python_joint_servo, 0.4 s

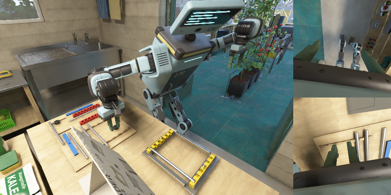R joints -38 60 80 114 84 -104 -14, 237 -612 110, 0 0 -100, 14 -99 0, 26. L joints 148 46 -87 127 -59 97 -97, 352 175 275, 0 0 -100, 0 -100 0, 110. Torso joints 376. Base. Camera 782 -807 597, -70 50 -51, 59 81 -2
right.servo_j([-0.662, 1.048, 1.399, 1.995, 1.467, -1.812, -0.238])
right.gripper.move(0.026)
left.servo_j([2.589, 0.809, -1.514, 2.209, -1.031, 1.695, -1.696])
left.gripper.move(0.110)
torso.move(0.376)
base.move(0.000, 0.000, 0.000)

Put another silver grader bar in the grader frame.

right.servo_j([-0.788, 0.846, 1.499, 1.932, 1.446, -1.769, -0.513])
left.servo_j([2.578, 0.810, -1.521, 2.214, -1.040, 1.689, -1.696])
torso.move(0.380)
